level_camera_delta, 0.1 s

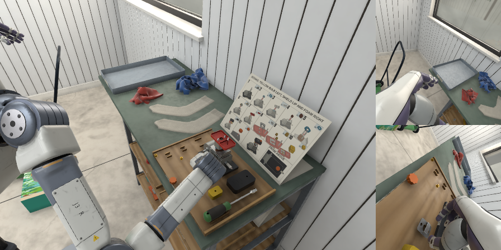R 65 675 533, 36 91 21, -50 0 86, 19, tips 15 23 125, 15 70 125, 6 44 74, -10 40 66, -22 39 60. L -705 302 928, 76 64 8, 19 -11 -98, 96, tips 15 12 123, 21 -106 124, 4 -106 125, -13 -107 122, -28 -104 102. Camera 739, 0 63 78, 100 0 0

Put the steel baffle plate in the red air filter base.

R500504500499501500499t500500499i500500500m500500500r500500500l500500500 L500500500
